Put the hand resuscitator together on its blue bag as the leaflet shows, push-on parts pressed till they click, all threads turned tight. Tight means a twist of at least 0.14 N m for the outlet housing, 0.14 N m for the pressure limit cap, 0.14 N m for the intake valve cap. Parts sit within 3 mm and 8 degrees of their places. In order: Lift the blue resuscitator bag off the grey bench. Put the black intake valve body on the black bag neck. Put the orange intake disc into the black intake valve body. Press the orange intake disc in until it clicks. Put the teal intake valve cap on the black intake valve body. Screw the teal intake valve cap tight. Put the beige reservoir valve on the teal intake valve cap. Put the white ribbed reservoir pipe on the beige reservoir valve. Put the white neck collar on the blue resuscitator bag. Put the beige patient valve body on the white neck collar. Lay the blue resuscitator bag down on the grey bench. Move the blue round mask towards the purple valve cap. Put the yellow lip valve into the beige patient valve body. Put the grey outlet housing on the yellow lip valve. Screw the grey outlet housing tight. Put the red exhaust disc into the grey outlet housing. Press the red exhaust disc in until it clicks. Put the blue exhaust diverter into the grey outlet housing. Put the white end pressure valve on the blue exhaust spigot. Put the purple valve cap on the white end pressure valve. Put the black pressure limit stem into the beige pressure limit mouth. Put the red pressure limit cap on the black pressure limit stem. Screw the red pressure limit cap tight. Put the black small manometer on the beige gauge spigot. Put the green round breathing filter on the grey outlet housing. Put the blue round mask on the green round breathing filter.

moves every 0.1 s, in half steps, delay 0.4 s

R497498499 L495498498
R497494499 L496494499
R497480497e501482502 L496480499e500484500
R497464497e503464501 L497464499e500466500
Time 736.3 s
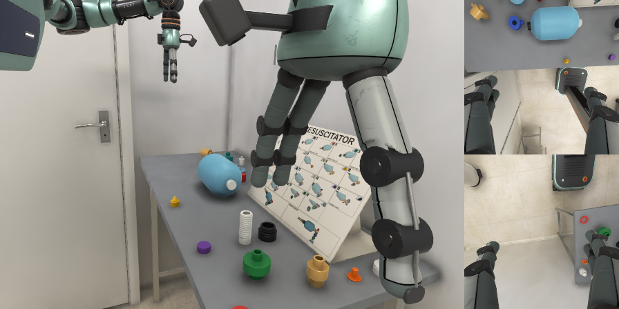C515 R514521298500600500470500595126t500425646i512574647m488574647e470409258 L449501496500600500530500405126t500575645i512426647m488426647e371459494

R499448498e501450502 L495448498e500452500
R497444497e496450501 L494442496e502460499
R497446497e496452501 L495444498e502460499
R497448499e501450502 L497448499e500456500
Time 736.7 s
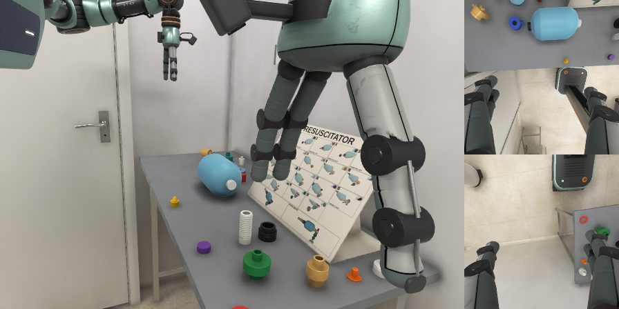C515 R514518298500600500470500595126t500425646i512574647m488574647e470408258 L449499497500600500530500405126t500575645i512426647m488426647e371458494

R499456498e506452506 L497456499e500450500
R499470498e509462507 L497470499e498454501
hold
hold
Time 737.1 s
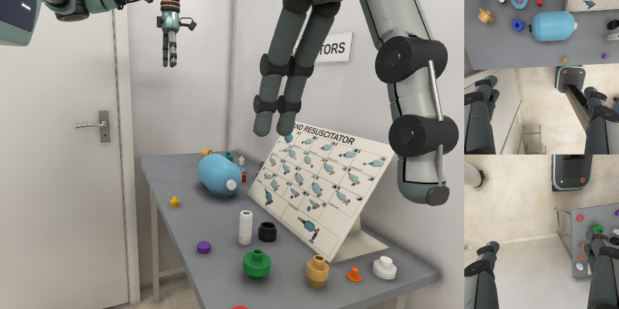C515 R514507298500600500470500595126t500425646i512574647m488574647e469398257 L449488496500600500530500405126t500575645i512426647m488426647e371449494

hold
hold
hold
hold
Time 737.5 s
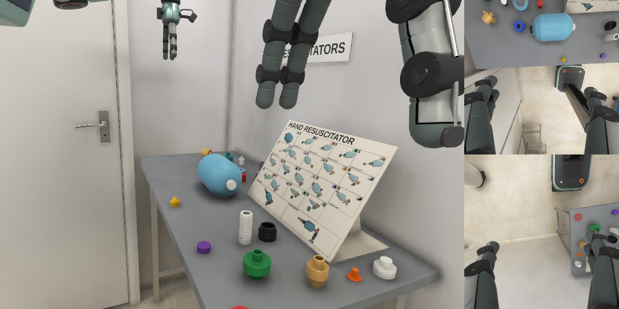C515 R515503298500600500470500595126t500425646i512574647m488574647e471390258 L449483496500600500530500405126t500575645i512426647m488426647e371440494

L497500497
L502504493497498497500e504506499
L507508489494498496500e498506501
L512512487493498492500e504506501
L519516481490496491500e501518502
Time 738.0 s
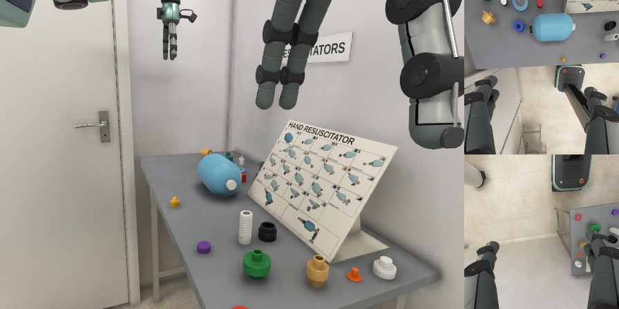C515 R515502298500600500470500595126t500425646i512574647m488574647e470391258 L449483496500600500530500405126t500575645i512426647m488426647e371440494

L526520476487494488500e503522501
L531522472484492484500e504524499
L536526468481492483500e502530499
L538526463481490481500e504532499
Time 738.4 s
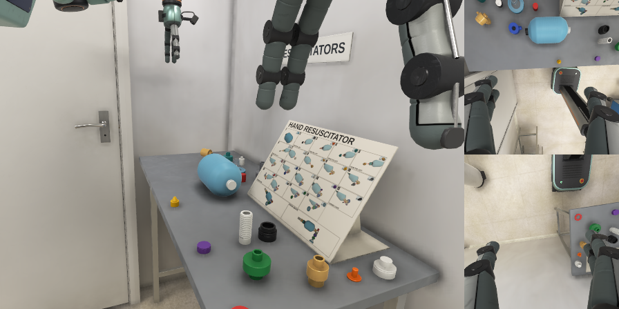C515 R515502298500600500470500595126t500425646i512574647m488574647e471391258 L452485494504600496532495405126t500575645i512426647m488426647e371442494

L545528459476486479500e503534497
L548528456473484478500
L552524454471482476500
L555524451466478476500
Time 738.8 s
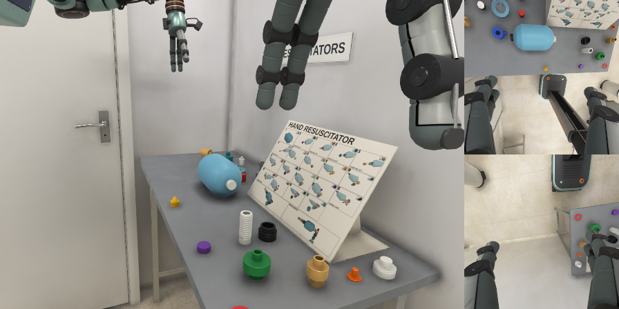C515 R515502298500600500470500595126t500425646i512574647m488574647e471390258 L459490489515598485535481409126t500575645i512426647m488426647e372446494

L557520452464476475500
L557516457462474475500
L557514459457470475500
L556510461455466475500
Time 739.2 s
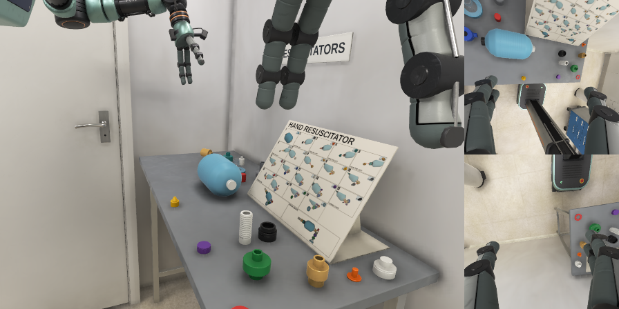C515 R515502298500600500470500595126t500425646i512574647m488574647e471390258 L471496480532590469541458419126t500575645i512426647m488426647e373454493

L554506468453462476500
L551504476450460477500
L548504487446456479500
L545504497444452479500
